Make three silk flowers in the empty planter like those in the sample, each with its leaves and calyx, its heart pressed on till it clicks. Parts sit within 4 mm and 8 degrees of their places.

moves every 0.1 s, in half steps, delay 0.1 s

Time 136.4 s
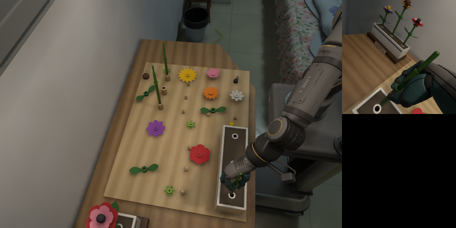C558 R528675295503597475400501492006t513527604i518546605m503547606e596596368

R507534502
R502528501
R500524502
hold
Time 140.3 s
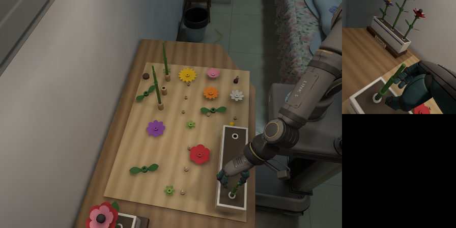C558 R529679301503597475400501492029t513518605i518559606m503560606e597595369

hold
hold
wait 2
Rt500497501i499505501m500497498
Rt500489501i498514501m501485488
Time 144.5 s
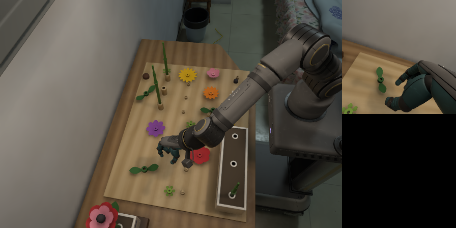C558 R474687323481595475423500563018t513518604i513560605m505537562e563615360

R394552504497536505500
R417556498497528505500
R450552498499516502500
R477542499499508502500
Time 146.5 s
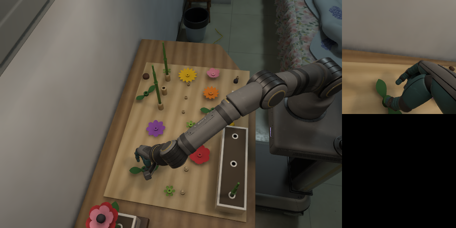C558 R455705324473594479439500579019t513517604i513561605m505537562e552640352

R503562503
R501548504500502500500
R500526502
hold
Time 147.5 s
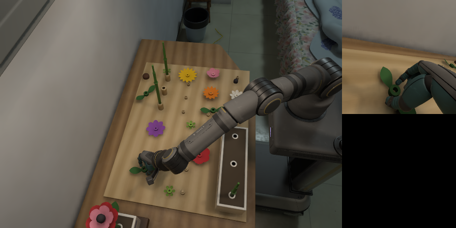C558 R455715324473594480439500579014t513521604i513558605m505537562e551645351

Rt500504500i500495500
Rt500504500i500495500
Ri500495500
Rt500502499i500497499
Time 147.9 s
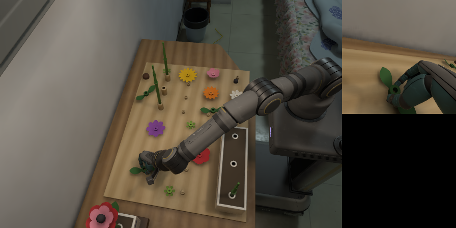C558 R455715324473594480439500579009t513523605i513554606m505537562e551645351

Rt500506498i501494498m500500497
R500500502
R500498502t500508498i501493498
R500490502m500500497
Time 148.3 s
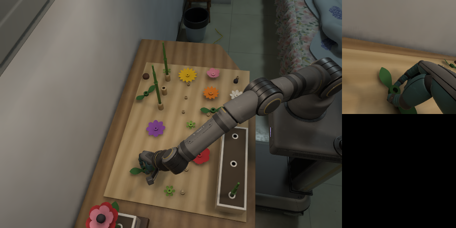C558 R455715324473594480439500579008t513524604i513553605m506537560e551645351

R500478502
R500464502m500500497
R500454502
R500452502m500500497
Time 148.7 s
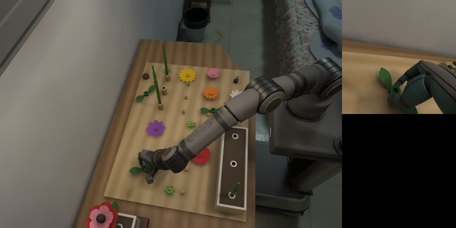C558 R455710324473594479439500580008t513525604i513553605m506537557e551642351

R500458502
R500472502
hold
hold
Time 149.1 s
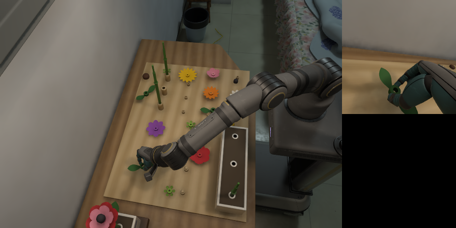C558 R455705324473594480439500579007t513525604i513553605m506537554e552639351

hold
R507488502500496500500
R517476504500492500500
R542456504500484500500
R569442505500476500500e546388536
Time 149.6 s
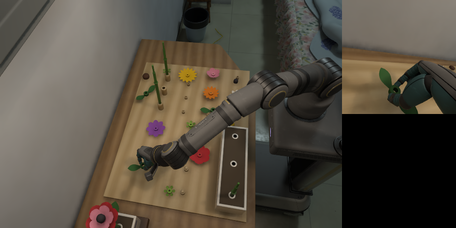C558 R458702324474594479436500577007t513525604i513553605m506537554e554633353

R596432503500468500500
R612428501500462500500
R616430496500456500500t502506499m500501500
R614430492500454498500
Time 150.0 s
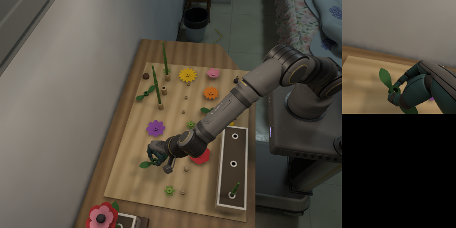C558 R472692324477594474424499565007t513525604i513553605m506537554e566613360

R609432489500452498500
R603434485500452498500
R598434482500452500500
R596434478500452500500
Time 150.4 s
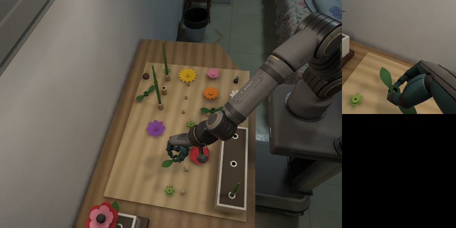C558 R490681321485594469409499542007t514525604i513553605m506538554e582600367

R594434472501450498500
R593432469501450498500
R591430461500450498500
R590426455500452500500
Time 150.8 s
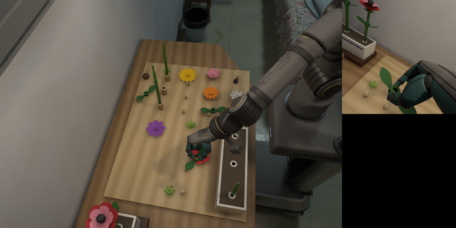C558 R508669315495594467401499513007t514526604i513553605m506538554e596595372

R589422445500452500500
R585420438500454500500
R577424427500458498500
R566434426500464498500
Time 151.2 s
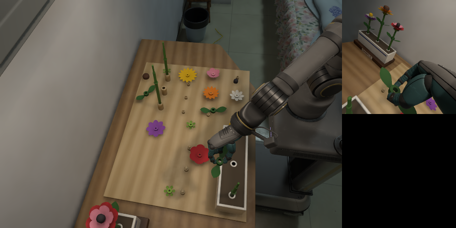C558 R523656305503594467401499487007t514526604i513553605m506538554e608594373

R546460435500472498500
R527488452498482499500t500505499
R510514475498490499500
R503528489
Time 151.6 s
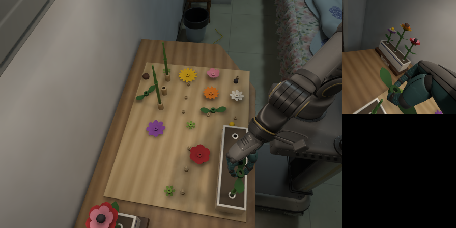C558 R529652296508594467403500474007t514525604i513553605m506538554e607594372

R500524498
hold
hold
hold
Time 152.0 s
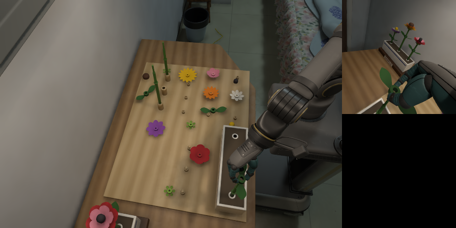C558 R529655295509594467404500473007t514525604i513552605m506538554e606594372

hold
hold
hold
R497500503
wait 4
R500512502502498501500
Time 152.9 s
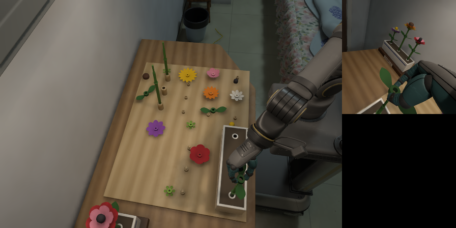C558 R529655295509594467404500473007t514525604i513553605m506538554e606594372

R500526502504494501500
R500540502
R499546502502494500500
R499544502501498498500
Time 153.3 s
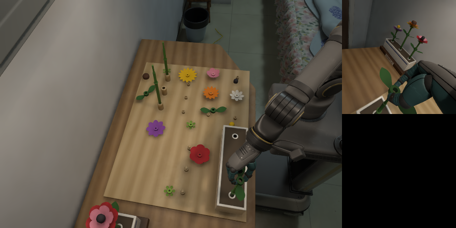C558 R529661295509595469404500471007t514525604i513553605m506538554e604594372

R497538503502498491500t499506498
R494536500506500482500
R490538500508500475500
R489536499508500475500
